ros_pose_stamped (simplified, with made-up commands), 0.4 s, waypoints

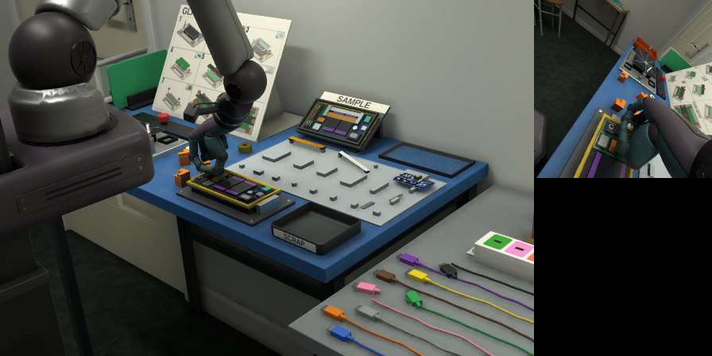R 388 165 27, -4 0 -100, -3 100 0, 0, tips 18 39 105, 21 49 106, 6 45 63, -10 43 56, -22 42 51. Base. Camera -308 -952 617, 54 73 -42, 78 -63 -8
pose: {position: {x: 0.3883, y: 0.1646, z: 0.0273}, orientation: {x: 0.017, y: -1.000, z: 0.002, w: 0.018}}
gripper: {position: 0.0000}
thumb: {thumb_x: 0.0180, thumb_y: 0.0392, thumb_z: 0.1051}
index: {index_x: 0.0211, index_y: 0.0491, index_z: 0.1062}
middle: {middle_x: 0.0064, middle_y: 0.0450, middle_z: 0.0629}
ring: {ring_x: -0.0101, ring_y: 0.0426, ring_z: 0.0558}
little: {little_x: -0.0219, little_y: 0.0417, little_z: 0.0510}
base: {forward: 0.0000, left: 0.0000, turn_left: 0.000}

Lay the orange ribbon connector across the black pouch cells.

pose: {position: {x: 0.3879, y: 0.1644, z: 0.0343}, orientation: {x: 0.017, y: -1.000, z: 0.002, w: 0.017}}
thumb: {thumb_x: 0.0183, thumb_y: 0.0466, thumb_z: 0.1025}
index: {index_x: 0.0207, index_y: 0.0442, index_z: 0.1037}
middle: {middle_x: 0.0065, middle_y: 0.0447, middle_z: 0.0628}
ring: {ring_x: -0.0102, ring_y: 0.0428, ring_z: 0.0555}
little: {little_x: -0.0215, little_y: 0.0415, little_z: 0.0511}
